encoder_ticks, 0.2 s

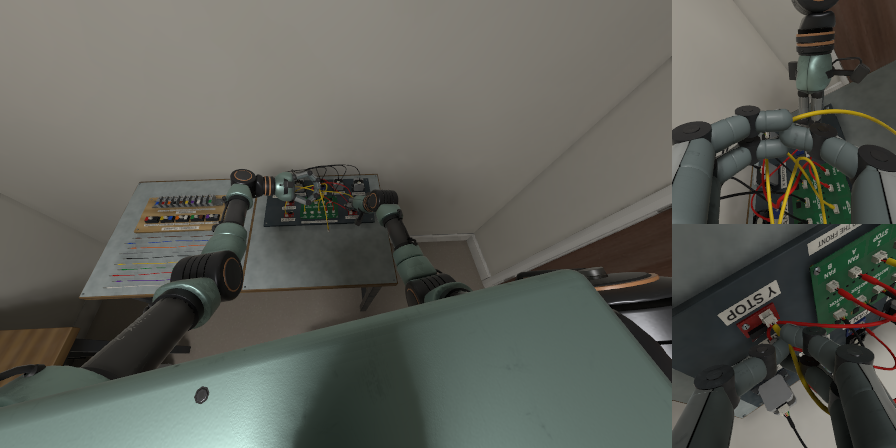R joints 14 1 72 17 -53 -66, 614 -196 63, 53 22 -82, 37 81 46, 0, tips 0 -4 146, 12 5 147, -12 2 146. L joints 40 -8 40 67 -81 -48, 601 -69 232, 0 -95 -31, -77 20 -61, 0, tips 0 5 130, 12 -3 130, -12 -3 131. Torso joints 889. Base. Camera 120 -15 812, 50 -11 -86, -22 -98 0
2203,2062,2863,2243,1441,1298,0,0,-4,146,12,5,147,-12,2,146,2499,1954,2501,2806,1129,1504,0,0,5,130,12,-3,130,-12,-3,131,889,0,0,2048

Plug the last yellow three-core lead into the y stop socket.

2205,2061,2860,2241,1439,1298,0,0,2,143,12,-1,145,-12,-1,144,2501,1954,2499,2806,1130,1503,0,0,-9,118,12,9,122,-12,9,122,888,0,0,2048
